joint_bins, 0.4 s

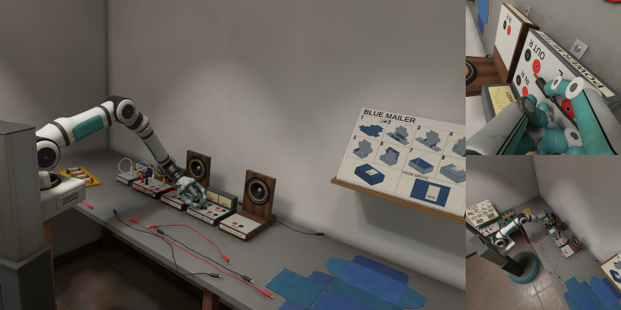R joints 15 66 77 -71 61 -9, 623 -360 62, -14 -82 -56, 65 35 -67, 27, tips 0 24 110, 15 -5 147, -16 -18 81, -10 13 146, -16 -5 147. Torso joints 704. Base. Camera -771 -934 787, 91 29 -30, 33 -94 9

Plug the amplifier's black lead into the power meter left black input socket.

128 134 124 127 127 130 45 128 128 128 128 128 128 128 128 128 129 129 128 128 128 128 128 128 128 128
